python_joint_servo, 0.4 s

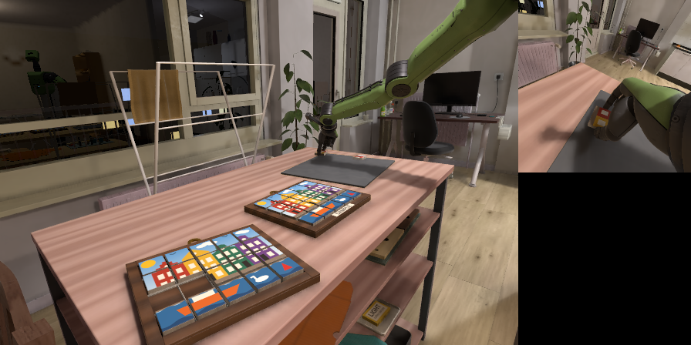R joints 22 47 32 -55 108, 371 -744 44, 24 -21 -95, -52 -85 6, 25, tips 15 19 124, 15 74 125, 7 45 62, -10 43 56. Torso joints 851. Base. Camera 595 531 335, 4 -96 -29, -100 -3 -5
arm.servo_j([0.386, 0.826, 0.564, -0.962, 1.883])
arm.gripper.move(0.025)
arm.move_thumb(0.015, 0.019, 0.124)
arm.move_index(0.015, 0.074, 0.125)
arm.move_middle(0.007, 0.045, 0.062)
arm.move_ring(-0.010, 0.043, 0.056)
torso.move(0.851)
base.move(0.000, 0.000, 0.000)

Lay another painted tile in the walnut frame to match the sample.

arm.servo_j([0.108, 0.913, 0.812, -0.856, 1.988])
arm.gripper.move(0.010)
arm.move_thumb(0.015, 0.030, 0.122)
arm.move_index(0.016, 0.063, 0.123)
